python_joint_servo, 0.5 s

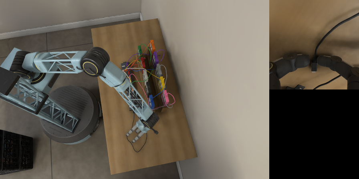R joints 74 64 -26 76 28 55 94, 68 -767 3, -1 14 -99, -93 35 6, 13, tips 0 -21 156, 30 123 158, 0 16 159, -30 122 159. Torso joints 513. Base. Camera -185 -817 1420, 32 14 -94, 39 -92 0
arm.servo_j([1.293, 1.113, -0.456, 1.321, 0.496, 0.966, 1.642])
arm.gripper.move(0.013)
arm.move_thumb(0.000, -0.021, 0.156)
arm.move_index(0.030, 0.123, 0.158)
arm.move_middle(0.000, 0.016, 0.159)
arm.move_ring(-0.030, 0.122, 0.159)
torso.move(0.513)
base.move(0.000, 0.000, 0.000)

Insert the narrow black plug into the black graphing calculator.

arm.servo_j([1.292, 1.119, -0.457, 1.319, 0.494, 0.968, 1.645])
arm.gripper.move(0.016)
arm.move_thumb(0.000, -0.021, 0.160)
arm.move_index(0.030, 0.124, 0.157)
arm.move_middle(0.000, 0.019, 0.160)
arm.move_ring(-0.030, 0.125, 0.157)
